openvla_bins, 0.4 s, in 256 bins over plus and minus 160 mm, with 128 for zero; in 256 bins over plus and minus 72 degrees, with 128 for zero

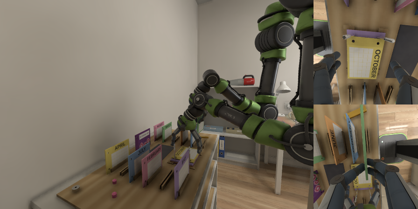R 229 86 794, 11 97 21, 87 1 -48, 0, tips 0 -8 144, 12 8 147, -12 7 146. L 140 202 699, -2 99 15, -87 -9 48, 118, tips 0 68 146, 12 -67 147, -12 -67 147. Base. Camera 357, -3 -99 -11

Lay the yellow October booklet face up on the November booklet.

67 102 144 113 133 117 0 128 128 128 128 128 128 128 128 128 132 103 143 133 132 145 238 128 128 128 128 128 128 128 128 128 128 128 128
